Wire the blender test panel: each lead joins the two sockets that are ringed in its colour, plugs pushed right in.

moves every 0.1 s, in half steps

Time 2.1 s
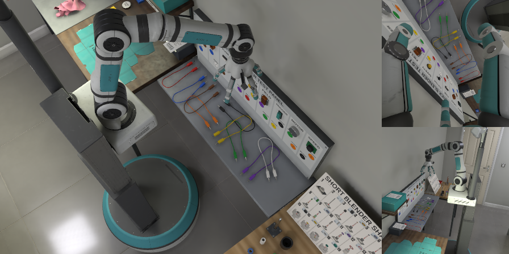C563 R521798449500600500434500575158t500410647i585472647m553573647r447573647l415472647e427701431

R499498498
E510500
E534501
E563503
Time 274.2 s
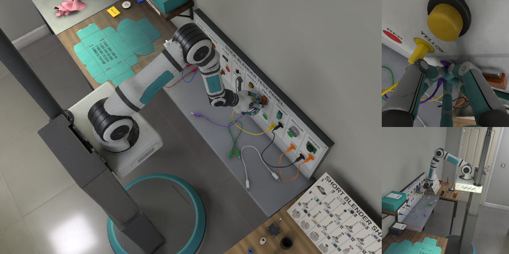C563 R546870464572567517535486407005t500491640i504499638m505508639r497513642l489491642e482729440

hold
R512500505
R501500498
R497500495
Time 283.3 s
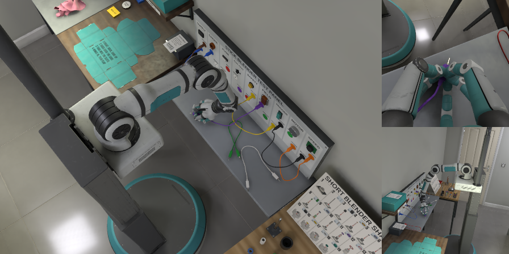C563 R475916483436573522552521583006t500489640i507497638m506507639r496513641l488491642e485776445

hold
Rr509479483
hold
R500496497
R503488497
R505480497
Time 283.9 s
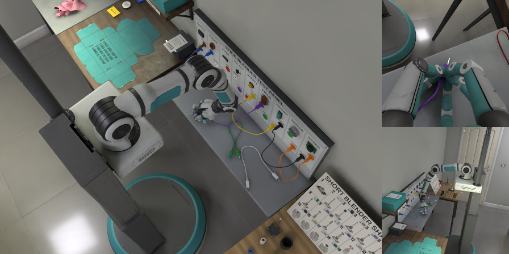C563 R476916482436573522552521582006t500489640i507497638m506507639r496513641l488491642e485775445

R508472496500504500500
R511466496502508501500
R511466496502514501500
R513472497502522501500r508478484
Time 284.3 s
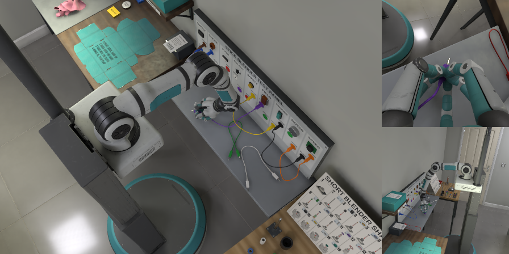C563 R478909482437573526557521579006t500489640i507497638m506507639r496513641l488491642e487769444

R517478499503530503500
R518482500503534503500
R517484499503536503500r508478483
R516486500504536501500
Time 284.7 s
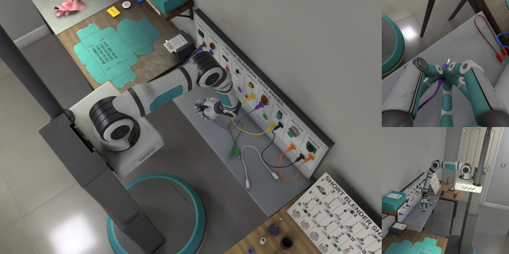C563 R482905483444571542574521564006t500489640i507497638m506507639r496513642l488491642e490764440

R516488500504536501500
R516486500503536503500
R516486500503536503500
R516486500503536503500l521515481
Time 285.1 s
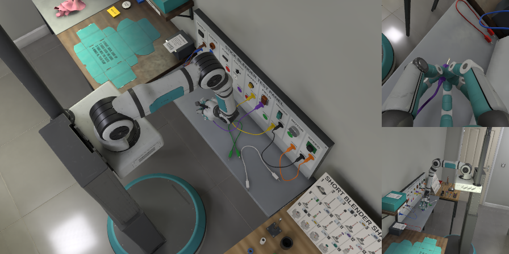C563 R486903484457569557588521542006t500489640i507497638m506507639r496513642l488491642e492760436

R516484500503536503500
R516484500503536503500
R516486500503536503500
R516486500504536501500r507478483
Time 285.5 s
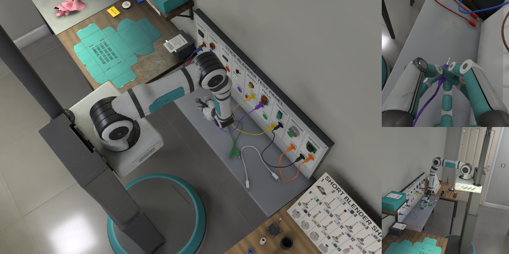C563 R489900484470568567595522520006t500489640i507497638m506507639r496513642l488491642e493757434

R514486502504536501500
R514486502503536503500
R514486502502536501500
R516486500500536500500
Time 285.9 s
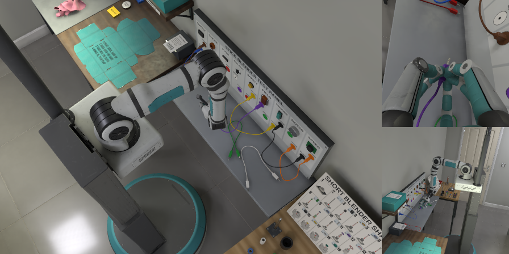C563 R494897485488566574597523494006t500489640i507497638m506507639r496513642l488491642e493754434

R516486500500536500500r507477483
R516486500503536500500
R517486499501536498500
R518484500500538500500i485506488
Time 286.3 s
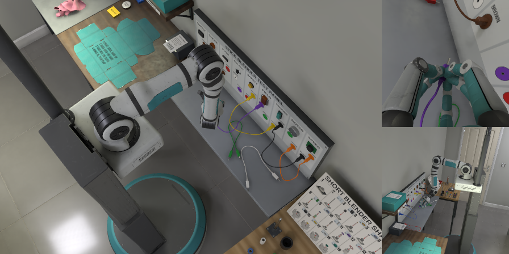C563 R498894485511565575591523466006t500489640i507497638m506507639r496513642l488491642e491752438

R517484501500538500500
R516486500500536500500
R516486500500536500500
R518486500501538498500
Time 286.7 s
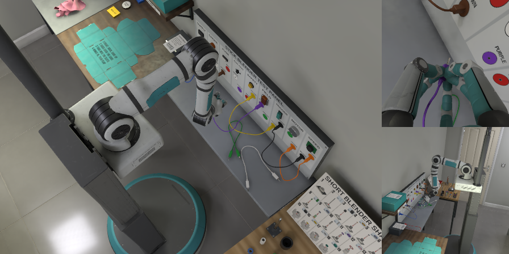C563 R503892486531566569578524442006t500489640i507497638m506507639r496513642l488491642e486749444

R518486500501538498500
R518486500498536499500r506477483
R517484501498536499500
R517484501500536500500
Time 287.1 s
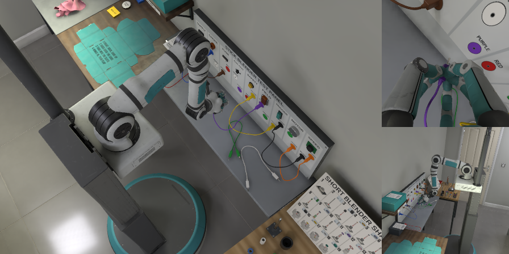C563 R507889486547566559562523425006t500489640i507497638m505507639r496513642l488491642e480746452

R519486503500536500500
R520488504499534502500
R525488508497528503500
R527490512496520505500
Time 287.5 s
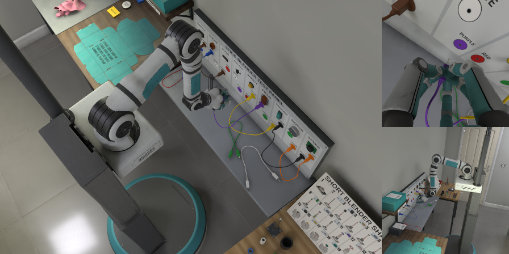C563 R512886487560567544539523411006t500489640i507497638m505507639r496513642l488491642e473743457

R525494513496512505500
R521496510496506505500
R512496505497502503500
hold
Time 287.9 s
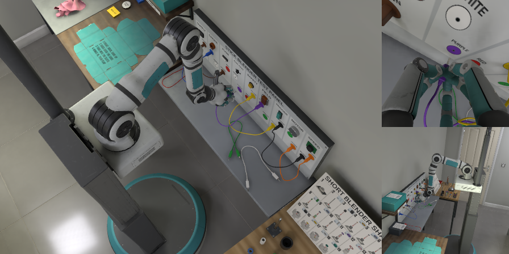C563 R517886490560570539533522408006t500489640i507497638m505507639r496513642l488491642e472741457

hold
R500498497r506476483
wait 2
Rl521516481
hold
R503500500501500498500
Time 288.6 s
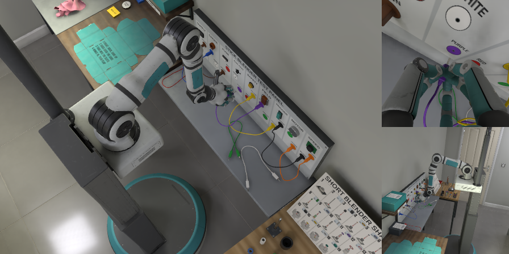C563 R517886490560570539533522408006t500489640i507497638m505507639r496513642l488490642e472741457

R509500502503502497500
R513500503504502495500r505476483
R513500506
R512500505
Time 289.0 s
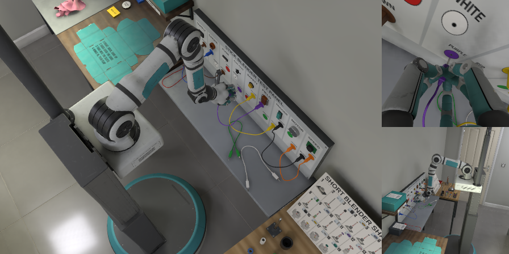C563 R520886491562568539533523408006t500489640i507497638m505507639r496513642l488490642e473743458

R509498505
R507498504
R507498504
R507498501
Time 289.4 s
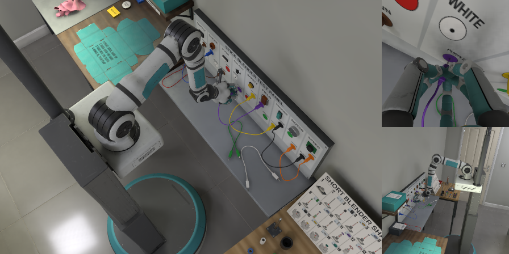C563 R521886493562568539533523408006t500489640i506497638m505507639r496513642l488490642e473743457

hold
hold
hold
R504498501t500520484i475509476m483476473r512468469l531520467
R509498505t500522482i473510472m481474469r514466465l533521463
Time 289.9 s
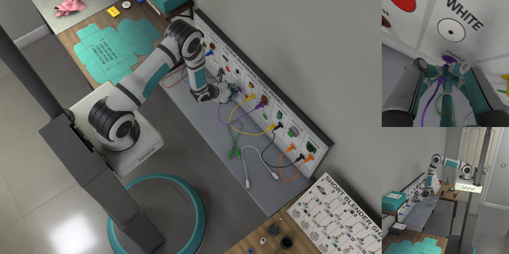C563 R522886493562568539533523408005t500490640i506498637m505508639r496512642l488490642e473743457

R513498506t500522482i472509472m481473468r518468464l534520463
R515496507t500521482i473509472
R515498510
R515498510
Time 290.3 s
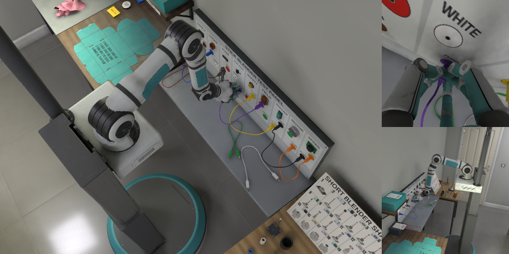C563 R524886494562568539533523408005t500491639i505498637m505508639r496513641l489490642e474743457

R517498511
R518498513
hold
hold
R506496502
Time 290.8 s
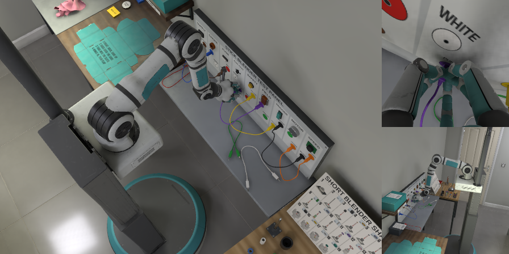C563 R525886495562568539533523408005t500491639i505498637m505508639r496513641l489490642e474744457

R498496499
R497496497
hold
hold
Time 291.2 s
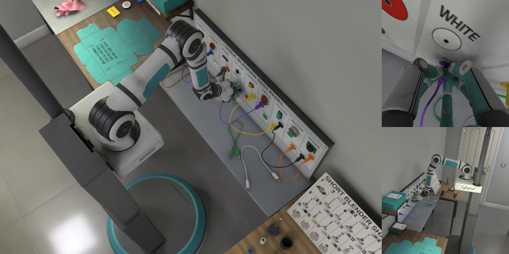C563 R525886495562568539533523408005t500491639i505498637m505508639r496513641l489490642e474743457

Rt500518485i476508476m483476473r517471469l531517468
Rt500504496i492503493m493489491r507485487l515510487
Rt500486505i514496506m507509505r493504502l493501502
R497498497t500480507i523493509m512517508r487512505l483498505
R498498496m512516507r487512505l481498505
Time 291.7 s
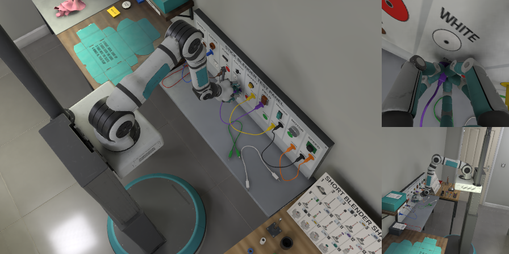C563 R524886495562568539533523408021t500480643i513495641m510514643r492517643l484490643e474743457

Ri517495506r487511504l484500504
Ri515495505r494504502l494501501
Ri516495505r498500500l500502500
R504496501i517494505r501498500
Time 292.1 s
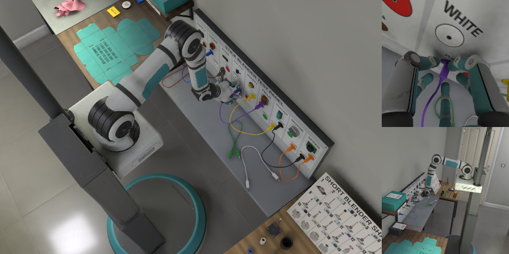C563 R523887494562568539533523408045t500470646i520493644m518524647r481526647l470490647e473744457

R503494500i518494505
R498488496i519494505
R492480491i518494505
R480470483i516495504
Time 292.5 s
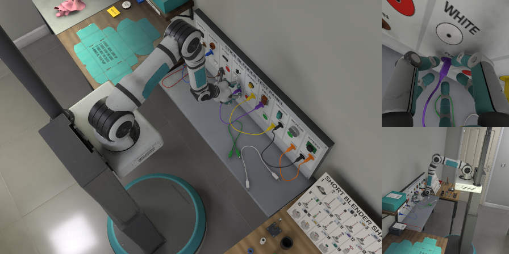C563 R522885493562568539533523408044t500470646i529491647m518524647r482524647l471491647e473742457

R468458473
R457442467i499500500
R456426466i490503498
R463422466501504498500i489504497
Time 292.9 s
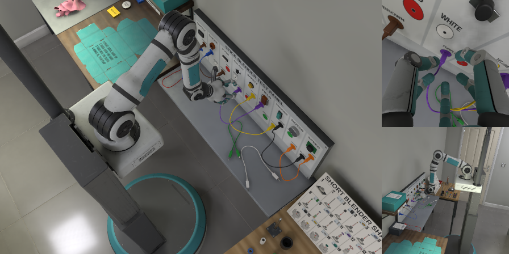C563 R514873487562568539533523408044t500470646i537488649m518524647r482524647l472491647e469729455

R474428465501508496500i492503497
R487444463501516496500
R499462460501524498500
R506480458500530500500i499500500
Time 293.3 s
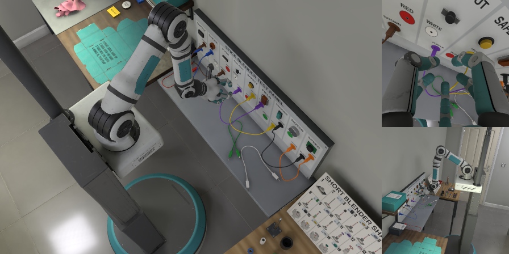C563 R511861480568566533523523406044t500470646i529491646m518524647r482524647l472491647e464718453

R510492454500534500500
R513496451500536500500
R514498449500538500500
R514498449498538499500
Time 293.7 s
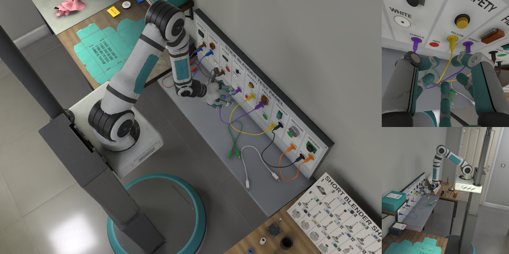C563 R514860469574566514498524403044t500470646i529491646m518524647r482524647l472491647e462717453

R513500451498538499500
R513500451500538500500
R514498449500536500500
R514498449500536500500
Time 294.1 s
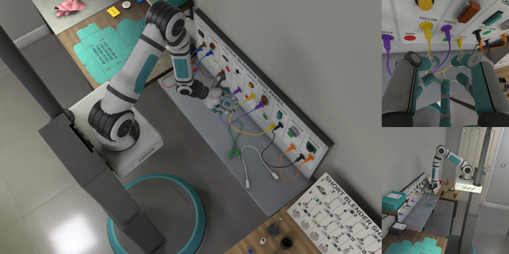C563 R516860458575566493471523407044t500470646i529491646m518524647r482524647l472491647e463717453

R516498450500538500500
R516498450498538499500
R514498449498536499500
R515498445500536500500
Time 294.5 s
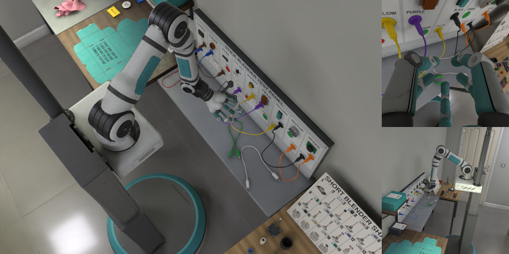C563 R520860447570566473447523418044t500470646i529491646m518524647r482524647l472491647e465718452

R517498439500538500500
R520498433500538500500
R521500426500536500500
R522500421500536500500
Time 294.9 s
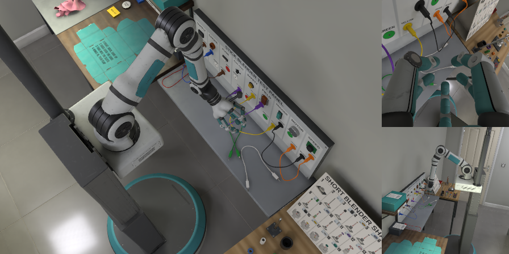C563 R524860433560566455427523436044t500470646i529491646m518524647r482524647l472491647e471719447

R521498419498538499500
R523498417498538499500
R523498417500536500500
R522502421500536500500
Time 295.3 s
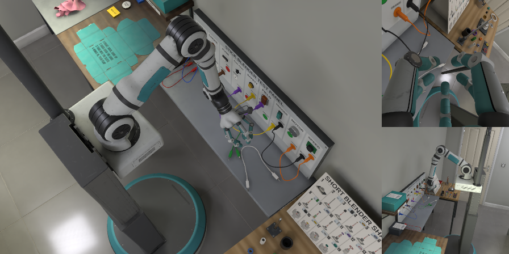C563 R528860415545566440412523459044t500470646i529491646m518524647r482524647l472491647e479720438

R518506426500536500500
R510516432500536500500
R503526440500538500500
R496538449500538500500
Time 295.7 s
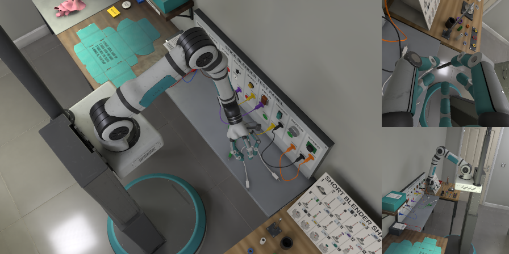C563 R530864400527566430404523485044t500470646i529491646m518524647r482524647l472491647e486725430

R488546456500536500500
R485554462498534499500
R486560467498532499500
R488568471500526500500
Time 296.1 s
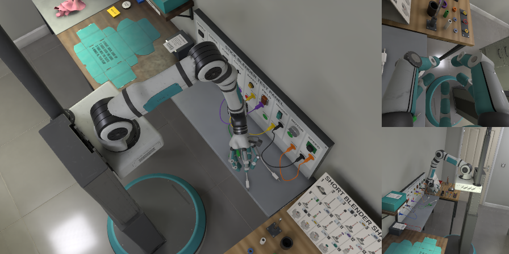C563 R527875392508565425403523510044t500470646i529491646m518524647r482524647l472491647e493737426

R491578479500518500500
R495588488500510500500
R498596496
R504590501503500500500
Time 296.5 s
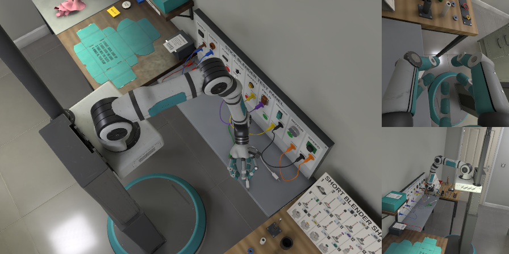C563 R526894389500565424405523519044t500470646i529491646m518524647r482524647l472491647e497756425

R512576507507500498500
R524552512510500498500
R531528516511498499500
R533508517513498500500
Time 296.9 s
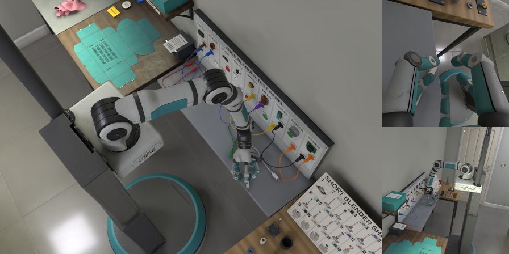C563 R530906391501568427405523520044t500470646i529491646m518524647r482524647l472491647e497768424

R527500515511500499500
R519496508508500499500
hold
R500498500500500500500
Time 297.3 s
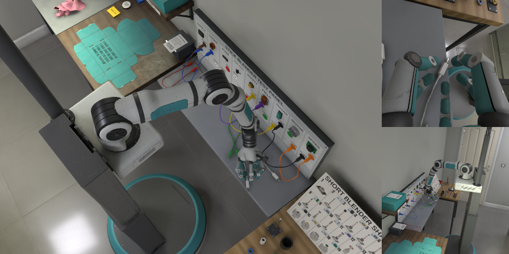C563 R535907394501573432405521521044t500470646i529491646m518524647r482524647l472491647e498767423

hold
hold
R495504493
R492512485
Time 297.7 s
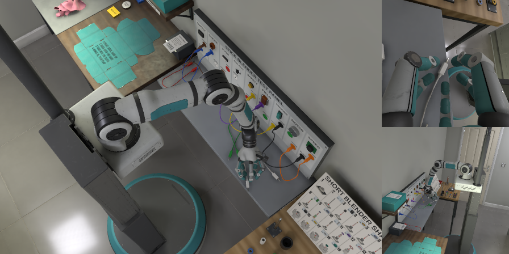C563 R535907394501573432405521521044t500470646i529491646m518524647r482524647l472491647e498767423

R490520478
R490524478
R493524481
R495522488
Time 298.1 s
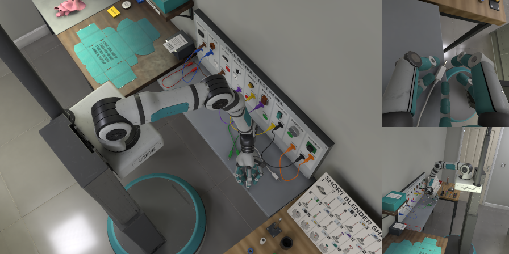C563 R533913389501573432405521521044t500470646i529491646m518524647r482524647l472491647e498772421

R498516493
R498512496
R498506499
hold
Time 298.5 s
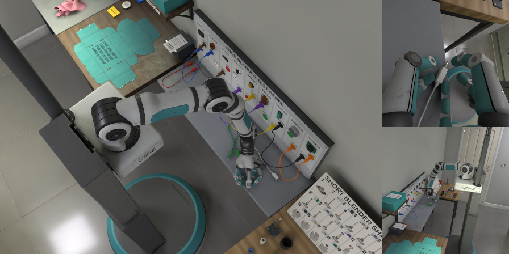C563 R533915389501573432405521521043t500470646i529491646m518524647r484523646l473491646e498774420

hold
R498504499t500501500i499500500m499499500r500499500l500501500
R498506499500498500500t500505500i495501500m497496500r502496500l503502500
Rt500508500i492503500m495493500r503494501l506503501
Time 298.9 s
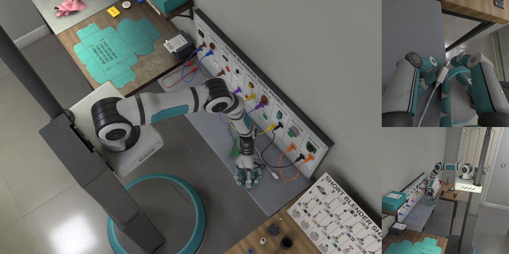C563 R533916389501573432404521521037t500473646i527491647m516522647r486521646l476492645e498775420

Rt500510500i490503500m494492500r501497501l507503501
Rt500505500i495502500m497496500r501497501l502502501
R498500499t500504500i495502500m497496500r499500500l499500500
Rt500504497i492502496m495493496r504492496l508503496
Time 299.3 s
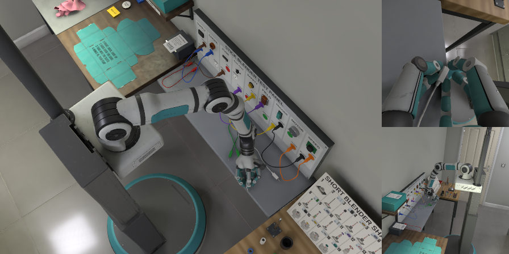C563 R533916389501573432404521521025t500480647i520494647m512517647r488518647l480493646e498775420

Rt500513492i481506488m488484488r511482488l519507488
Rt500519487i473509479m483477479r517474479l529511479
Rt500517488i477508481m486481481r515475479l526513479
Rt500513491i482507485m488483484r512477481
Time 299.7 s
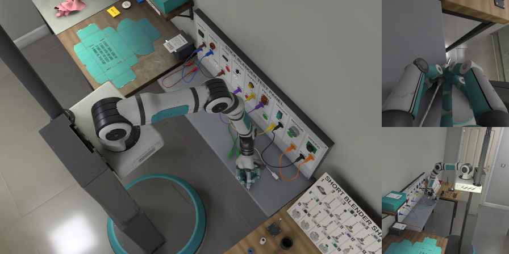C563 R533916389501573432404521521006t500490640i507497639m505507640r496513642l488491642e498775420

Rl523515481
Rl523514481
hold
R497500500
hold
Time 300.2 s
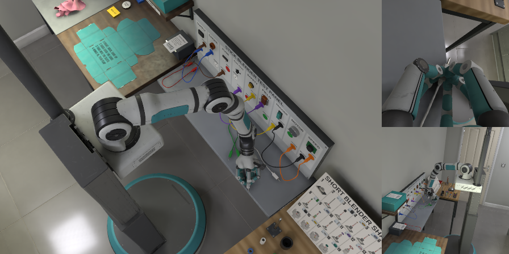C563 R533917389501573432404521521006t500490641i507497639m506507640r497513642l488491642e498775420

hold
hold
R497488500
R496476499
R497460497500496500500
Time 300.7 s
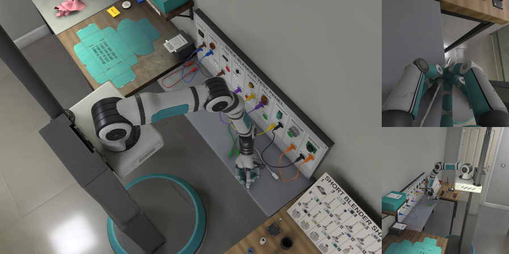C563 R533914389501573432404521520006t500490641i507497639m506507640r497513642l488491642e498773420

R497446497498492499500
R496428499496486499500
R496414499493478499500
R497402500491472498500
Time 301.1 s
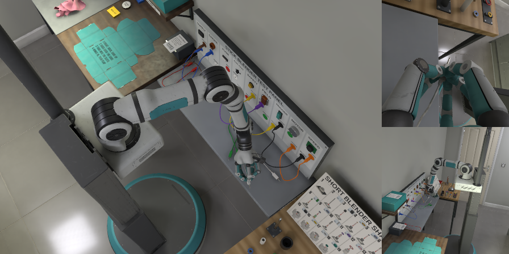C563 R533900389509571430403522509006t500490641i507497639m506507640r497513642l488491642e498758422

R498398499488468498500
R502400501491466498500
R506404502493466499500
R512410502496466499500
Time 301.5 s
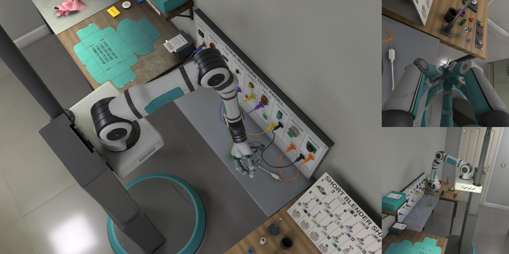C563 R534878389528567431404523483006t500490641i507497639m506507640r497513642l488491642e494737424

R514414502497464500500
R514416502498464499500
R516416503498464499500
R517416501500464500500
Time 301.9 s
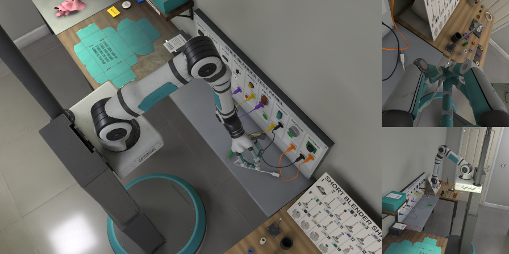C563 R538860390546566440412523458006t500490641i507497639m506507640r497513642l488491642e488719420

R517418501500464500500
R516418503500464500500
R516420506500466500500
R515420510500464500500
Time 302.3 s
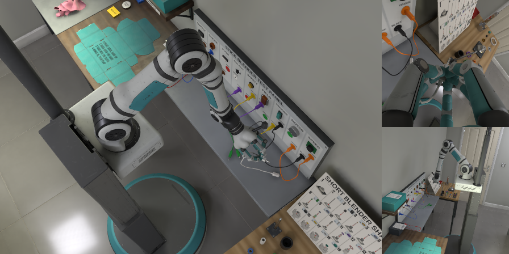C563 R542842392560566455427523436006t500490640i507497639m506507640r497513642l488491642e478703412

R514424514500464500500
R513426519500464500500
R512428520501464498500
R510430522501464498500
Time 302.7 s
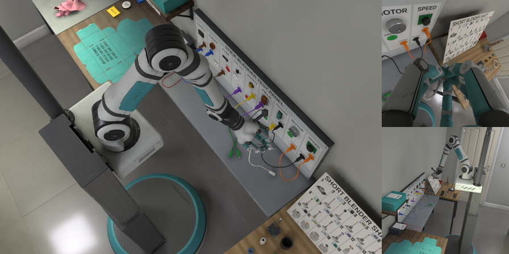C563 R545827397570566473447523419006t500490640i507497639m506507640r497513642l488491642e466690405

R509430523500464500500
R511430525500464500500
R511430525501464498500
R507436529500464500500
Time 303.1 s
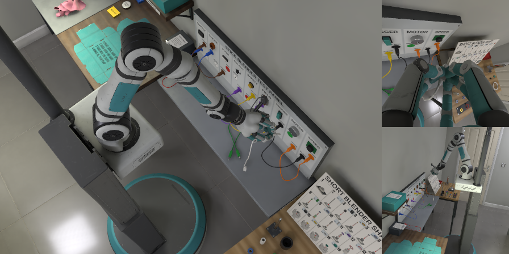C563 R548812403575565493470523407006t500490640i507497639m506507640r497513642l488491642e452682399

R502444535500464500500
R494458545500464500500
R485470555500464500500
R479482566502462501500
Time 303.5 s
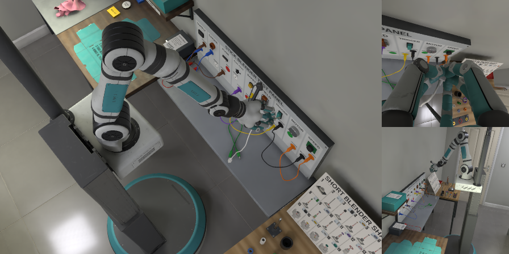C563 R547802413574566512496523403006t500490640i507497639m506507640r497513642l488491642e443678397

R474490572502462501500
R471494575501462498500
R470494576501464498500
R467494577502466501500
